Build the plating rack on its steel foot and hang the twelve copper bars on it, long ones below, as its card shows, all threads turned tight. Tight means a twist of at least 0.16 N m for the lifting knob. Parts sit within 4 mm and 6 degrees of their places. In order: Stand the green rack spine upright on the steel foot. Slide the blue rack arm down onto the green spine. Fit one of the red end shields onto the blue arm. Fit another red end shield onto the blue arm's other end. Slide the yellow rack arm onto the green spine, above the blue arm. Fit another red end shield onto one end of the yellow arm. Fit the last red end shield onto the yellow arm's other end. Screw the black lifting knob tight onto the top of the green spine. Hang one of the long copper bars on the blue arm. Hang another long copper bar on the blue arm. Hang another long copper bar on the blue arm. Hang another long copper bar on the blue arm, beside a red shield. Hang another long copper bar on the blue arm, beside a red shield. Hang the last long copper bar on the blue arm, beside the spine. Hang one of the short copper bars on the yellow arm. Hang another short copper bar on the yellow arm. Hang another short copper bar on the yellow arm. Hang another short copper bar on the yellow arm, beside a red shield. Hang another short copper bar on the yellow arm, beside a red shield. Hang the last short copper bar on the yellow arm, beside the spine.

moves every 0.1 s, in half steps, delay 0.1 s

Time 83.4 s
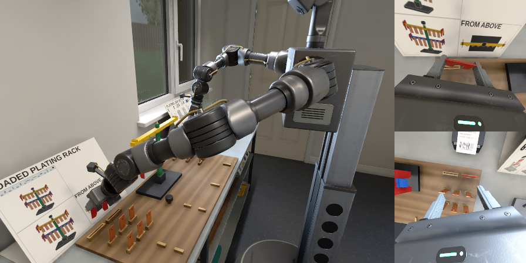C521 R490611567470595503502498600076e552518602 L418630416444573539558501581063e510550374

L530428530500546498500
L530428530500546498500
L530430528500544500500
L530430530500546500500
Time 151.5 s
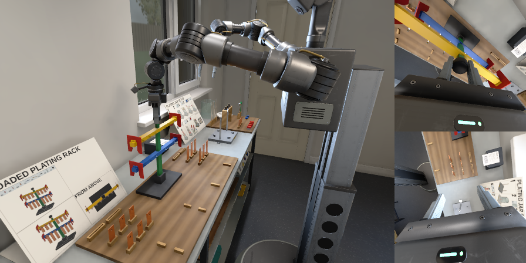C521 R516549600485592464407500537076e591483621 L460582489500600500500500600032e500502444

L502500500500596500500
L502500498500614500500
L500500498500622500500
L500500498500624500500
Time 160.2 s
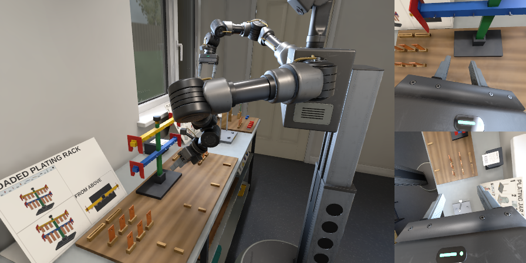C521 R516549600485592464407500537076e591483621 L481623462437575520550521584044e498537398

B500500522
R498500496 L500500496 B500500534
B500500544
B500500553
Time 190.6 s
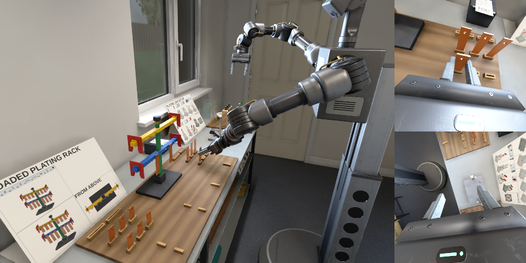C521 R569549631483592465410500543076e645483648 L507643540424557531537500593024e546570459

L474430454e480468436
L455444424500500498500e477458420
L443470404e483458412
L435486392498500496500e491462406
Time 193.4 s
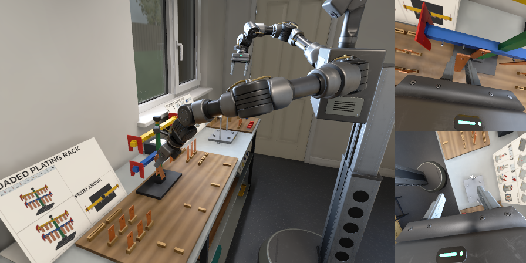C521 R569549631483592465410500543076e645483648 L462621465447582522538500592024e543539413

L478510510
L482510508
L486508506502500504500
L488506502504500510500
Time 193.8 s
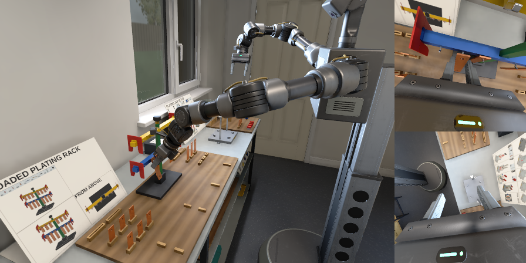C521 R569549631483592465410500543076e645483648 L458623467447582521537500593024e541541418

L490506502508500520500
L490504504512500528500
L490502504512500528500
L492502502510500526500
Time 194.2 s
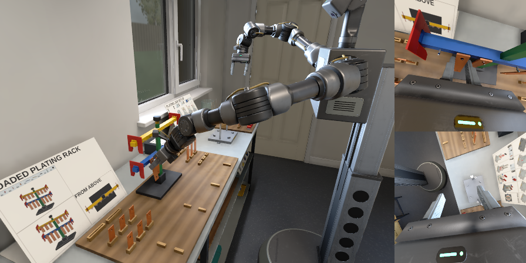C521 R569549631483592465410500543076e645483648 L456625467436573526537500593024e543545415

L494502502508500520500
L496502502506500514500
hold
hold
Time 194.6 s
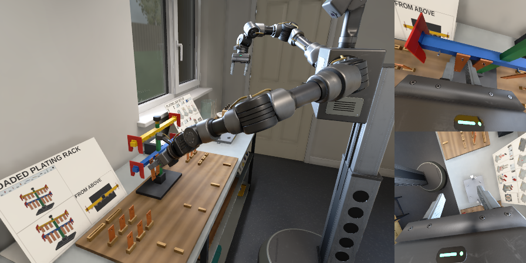C521 R569549631483592465410500543076e645483648 L455625468428563529537500593024e546549411

hold
L502500500500500500510
L502498500500500500506
hold
hold
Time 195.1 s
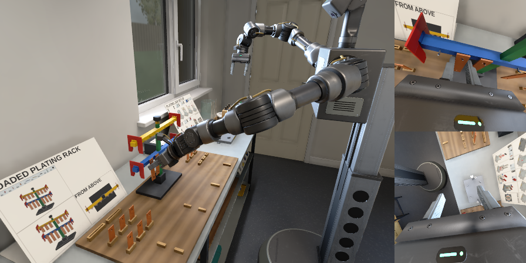C521 R569549631483592465410500543076e645483648 L455625468428563529537500593030e546550411

L500500500
hold
hold
hold
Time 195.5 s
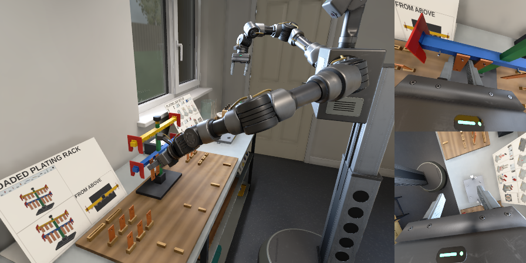C521 R569549631483592465410500543076e645483648 L455625468428563529537500593030e546550411

L514490496e504486486
L530480498e508476472
L548480522
L560494558
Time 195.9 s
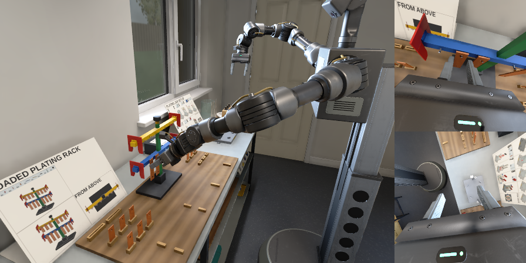C521 R569549631483592465410500543076e645483648 L458623468428563529537500593030e546547408

L563508588
L561518604500500502500e486518542
L557522610e482524558
L555522608502500502500e484526562
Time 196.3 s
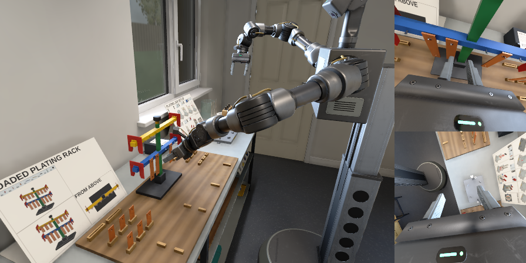C521 R569549631483592466410499543076e645483648 L470624484427562529537500593030e546549411

L557522606e487532566
L557518606502500502500e489532572
L557520610e491534580
L555518610500500502500e495534584
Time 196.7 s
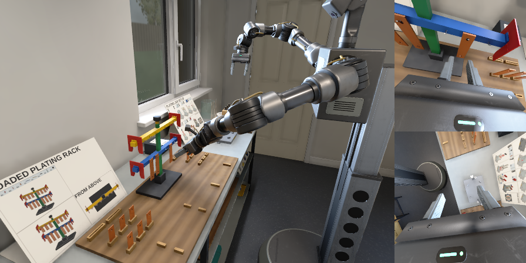C521 R569549631483592466410499543076e645483648 L481628505427561530537499593030e543555424

L553518610500500502500e499534588
L555518610500500502500e503534590
L555518610500500502500e507532594
L553516608500500504500e513534596
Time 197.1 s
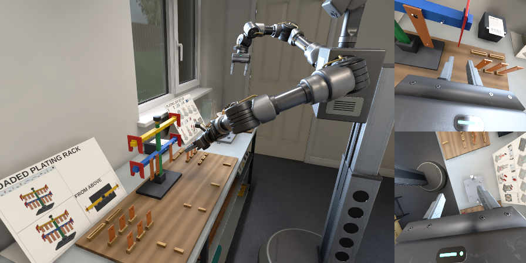C521 R569549631483592465410500543076e645483648 L491632527426560530537500593030e542561441

L553514608e519532598
L553514610502500502500e525530600
L551512608502500502500e531526602
L547514604e535524598
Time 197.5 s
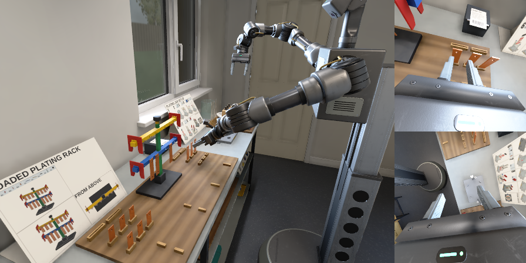C521 R569549631483592466410499543076e645483648 L501635549425559530537500593030e545568460

L541510590500500502500e535518588
L535508574500500502500
L524504550
L516504534502500502500
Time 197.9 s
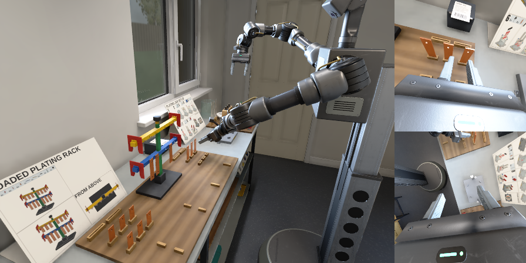C521 R569549631483592465410500543076e645483648 L509637565424558530537500593030e552571478

L508502516
L504500506
hold
hold
hold
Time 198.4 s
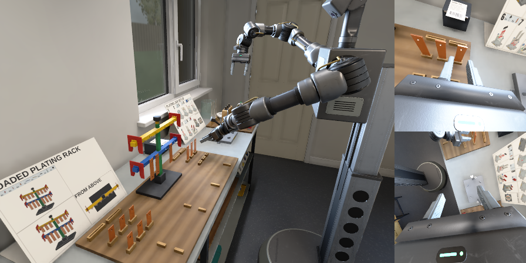C521 R569549631483592465410500543076e645483648 L510638569424557530537500593030e554572482

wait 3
L486510504500500500510
L472522510
L460532516
L458532518
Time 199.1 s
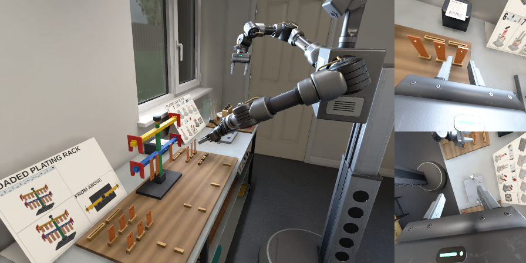C521 R569549631483592466410499543076e645483648 L507640570424557530537500593041e555573484

L464528516
L474520510
L486510504
hold
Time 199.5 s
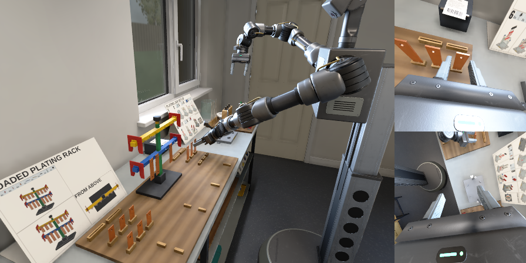C521 R569549631483592465410500543076e645483648 L500645573424557530537500593040e560574491

hold
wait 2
L500498500500500500460
hold
hold
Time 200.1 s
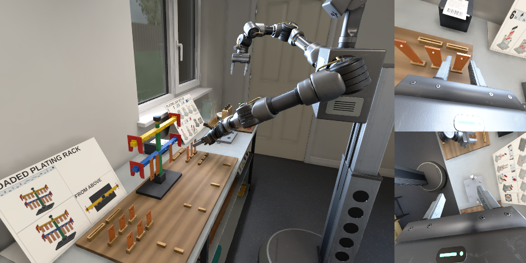C521 R569549631483592465410500543076e645483648 L500646573424557530537500593040e561575492

hold
L500500500
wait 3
L500482500
L500460496e474476482
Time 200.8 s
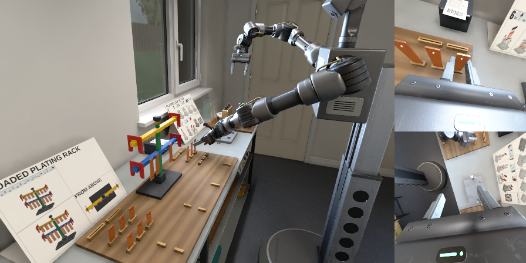C521 R569549631483592465410500543076e645483648 L500645573424557530537500593024e561574492

L498438474500500498500e450462452
L496428446498500496500e439464420
L491444410498500494500e439476390
L487468386496500492500e451488378
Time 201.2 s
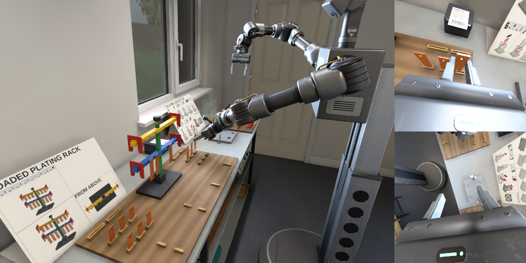C521 R569549631483592465410500543076e645483648 L500634566425559530537500593024e553569483

L485484372496500490500e461490372
L483486374496500488500e471490376
L477484374494500488500e479486382
L471482376494500484500e485482390
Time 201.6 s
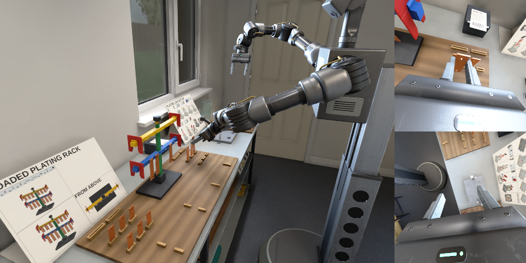C521 R569549631483592465410500543076e645483648 L497630543429564529537500593024e545567459

L463476382492500480500e489474406
L455472392490500478500e489466428
L451470416490500478500e488460460
L452472440490500478500
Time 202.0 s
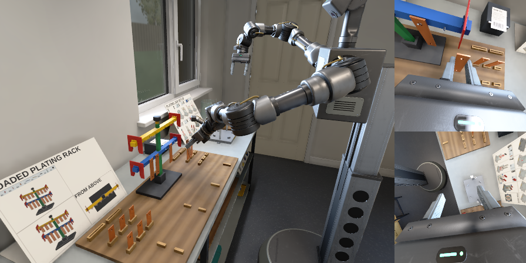C521 R569549631483592466410499543076e645483648 L490625521438574526538500592024e542562441

L460476468492500480500
L470482482494500486500
L484490494
hold
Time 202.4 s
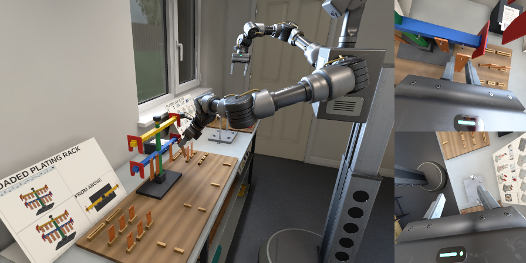C521 R569549631483592465410500543076e645483648 L483621515447582522538500592024e540555440

L500498498
hold
hold
hold
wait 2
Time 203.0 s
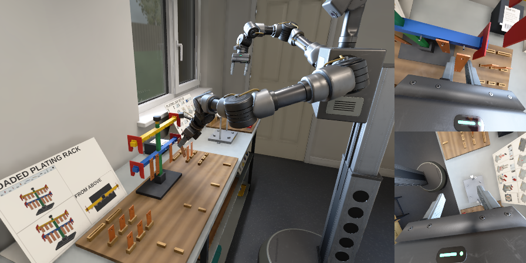C521 R569549631483592465410500543076e645483648 L483621515447582522538500592024e540555440

L490504504500498498500
L480508510
L476510512
L480512510500500502500
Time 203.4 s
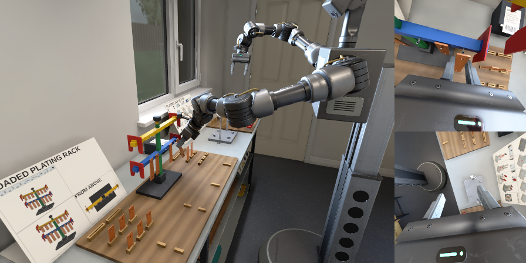C521 R569549631483592466410499543076e645483648 L480622516448582521537499593024e540555443

L484510506502500504500
L488508504502500508500
L488504504506500518500
L488504504510500526500
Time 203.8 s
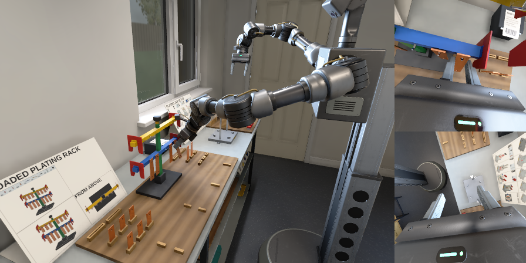C521 R569549631483592465410500543076e645483648 L477624517445580522537500593024e540556445

L490504504512500530500
L492502504512500528500
L496502502510500520500
L498500500506500514500
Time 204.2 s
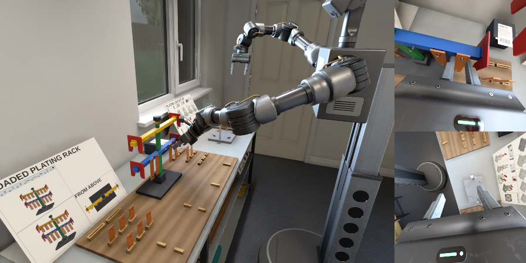C521 R569549631483592465410500543076e645483648 L475625518431567527537500593024e542561439

hold
hold
L500500502502500500500
hold
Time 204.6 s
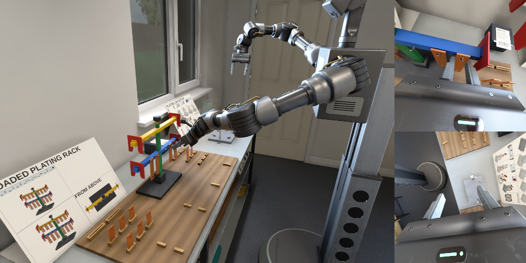C521 R569549631483592465410500543076e645483648 L475625518428564528537500593024e543562437

hold
hold
L500500500500500500510
L500500500500500500506
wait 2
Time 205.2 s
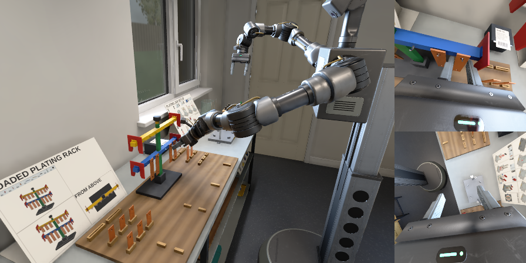C521 R569549631483592465410500543076e645483648 L474625518428563529537499593035e543562437

hold
hold
hold
hold
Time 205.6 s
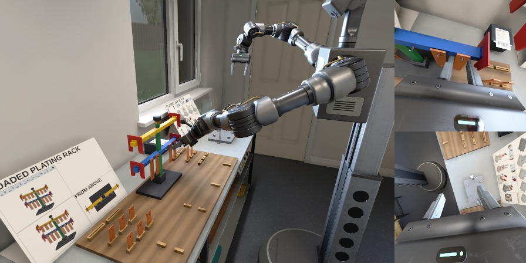C521 R569549631483592465410500543076e645483648 L474625518428563529537499593030e543562437

L512490496e496488490
L526482494
L550488506
L566506523500500502500
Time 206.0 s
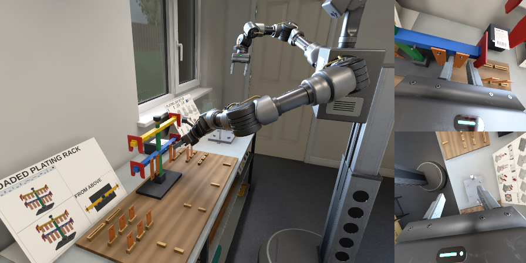C521 R569549631483592465410500543076e645483648 L477624518428563529537499593030e542561435

L574528549500500504500
L571542565500500504500e510534550
L565550578502500506500e511534566
L553546576502500506500e511528570
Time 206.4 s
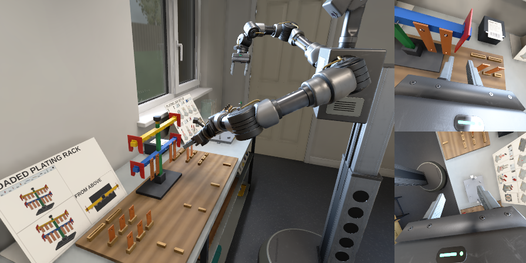C521 R569549631483592466410499543076e645483648 L490628526427562529537500593030e544566439

L543540568502500506500e511524570
L530530556502500506500
L520522540502500504500
L512514528
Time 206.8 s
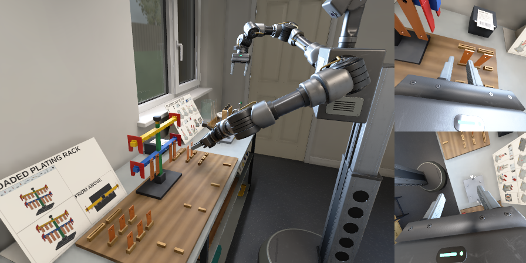C521 R569549631483592465410500543076e645483648 L499636539425559530537500593030e546571453

hold
L502502504500500502500
L500500500
hold
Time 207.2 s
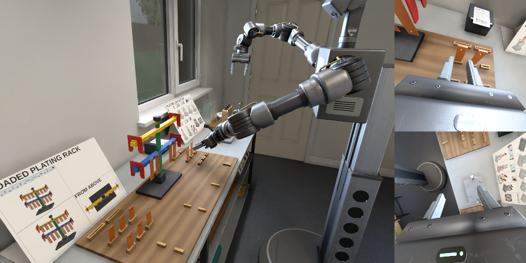C521 R569549631483592465410500543076e645483648 L500638543424558530537500593030e547572456

hold
hold
hold
hold
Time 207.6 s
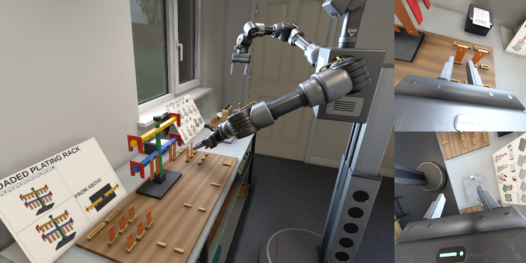C521 R569549631483592465410499543076e645483648 L500638543424557530537500593030e547572457

L486510504500500500510
L472522510
L460532516
L456534518
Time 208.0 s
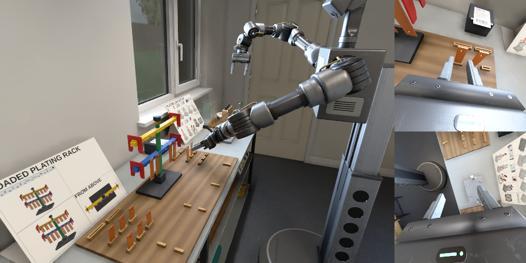C521 R569549631483592466410499543076e645483648 L498640544424557530537500593031e548573459

L462528516
L474518512
L488508504
hold
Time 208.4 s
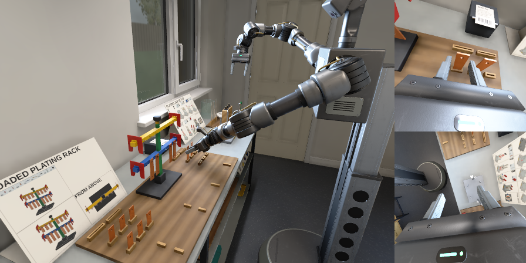C521 R569549631483592465410500543076e645483648 L490645547424557530537500593040e550575465

hold
hold
hold
L500500500502500500460
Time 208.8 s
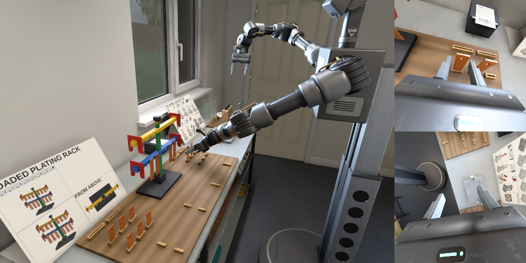C521 R569549631483592465410499543076e645483648 L490645547424557530537500593040e550575466

hold
L500500500500500500500
hold
hold
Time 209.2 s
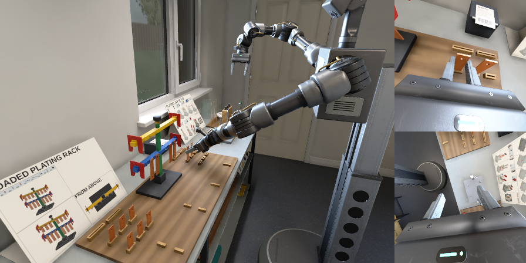C521 R569549631483592465410500543076e645483648 L490645547424557531537500593025e550575466

hold
L500482500e490486496
L498462496
L496442474
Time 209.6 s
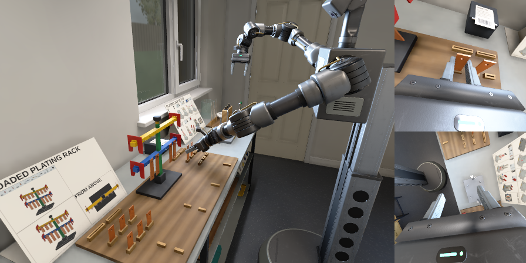C521 R569549631483592465410500543076e645483648 L490644547424557530537500593024e550574466

L494438446502500502500
L487458412502500504500e475468406
L481484390e483474398
L477502380e489476398
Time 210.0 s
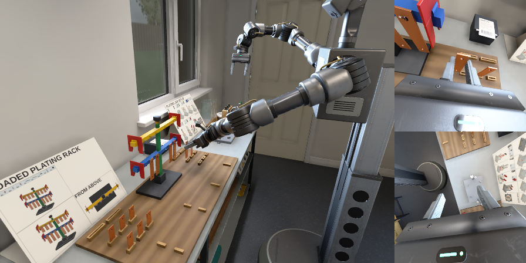C521 R569549631483592465410500543076e645483648 L488634535423556531537500593024e545569453

L475504378e495476398
L471498378498500496500e499470400
L469494380498500494500e505468402
L463490380496500492500e507464410
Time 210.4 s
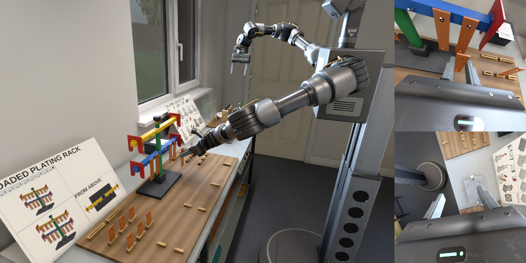C521 R569549631483592465410500543076e645483648 L483634512424557530537500593024e544564433

L461488382496500490500e509462416
L455482386494500486500e507456428
L453478388494500484500e508454436
L451474390492500482500e506452448
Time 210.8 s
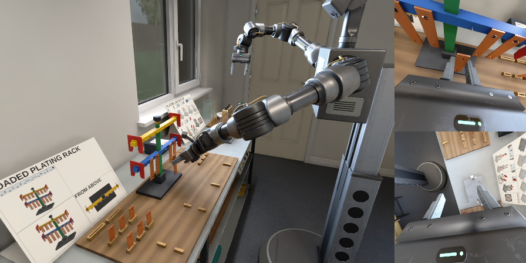C521 R569549631483592465410500543076e645483648 L475632489428563529537500593024e546556417

L449472390492500480500e504450458
L445468396492500478500
L447468404490500476500
L453470418490500478500
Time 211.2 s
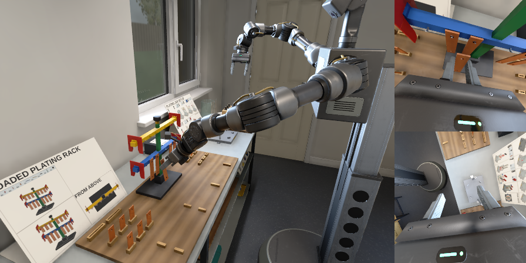C521 R569549631483592465410499543076e645483648 L465626468438574526538499593024e546547408

L463474434492500482500
L474480454496500488500
L482486470496500494500
L492494484498500496500
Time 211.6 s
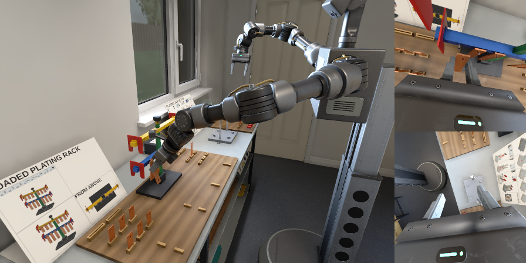C521 R569549631483592465410500543076e645483648 L459622456446581523538499593024e545542409

hold
hold
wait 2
L500498500
hold
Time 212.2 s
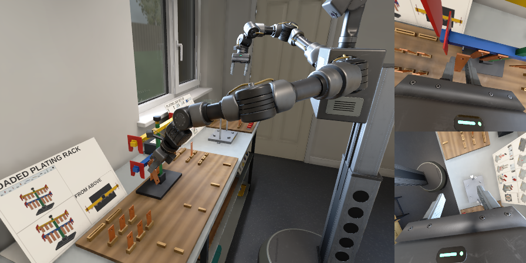C521 R569549631483592465410500543076e645483648 L458621455447582522538499593024e544541410

L498498500
hold
hold
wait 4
L494504504500498500500
